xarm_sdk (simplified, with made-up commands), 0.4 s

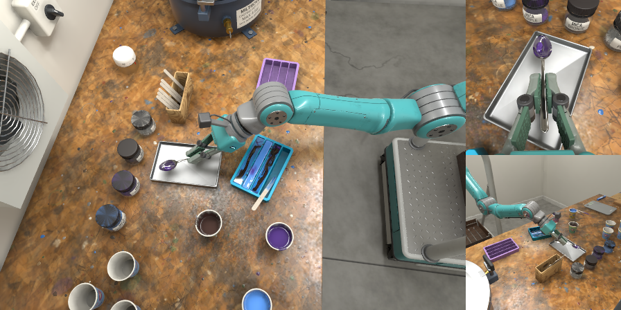R 1197 232 45, 75 33 -57, 42 -91 3, 6. Camera 1029 524 719, 10 -41 -91, -99 -13 -5
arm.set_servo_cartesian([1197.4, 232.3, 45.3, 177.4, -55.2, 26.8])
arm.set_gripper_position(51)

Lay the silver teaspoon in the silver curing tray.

arm.set_servo_cartesian([1199.2, 233.5, 44.6, 177.4, -55.1, 25.8])
arm.set_gripper_position(31)
